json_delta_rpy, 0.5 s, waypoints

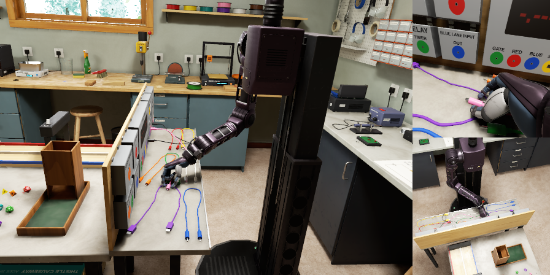R 385 75 12, 18 54 -82, 98 -20 9, 9, tips 15 25 104, 13 56 105, 5 36 62, -8 34 55, -18 33 50. Base. Camera 355 1063 611, -9 -92 -38, -100 8 6

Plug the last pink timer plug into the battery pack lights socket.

{"arm": {"position": {"x": 0.2, "y": 0.4, "z": -8.4}, "rotation": {"roll": -0.5, "pitch": 0.0, "yaw": -0.4}, "grip": 0.00, "thumb": {"thumb_x": -2.7, "thumb_y": 5.1, "thumb_z": 0.2}, "index": {"index_x": 0.1, "index_y": -9.8, "index_z": 0.1}, "middle": {"middle_x": 0.0, "middle_y": 0.1, "middle_z": -0.2}, "ring": {"ring_x": -0.1, "ring_y": 0.2, "ring_z": -0.4}, "little": {"little_x": -0.1, "little_y": -0.1, "little_z": -0.4}}, "base": {"forward": 0.1, "left": 0.0, "turn_left": 0.0}}
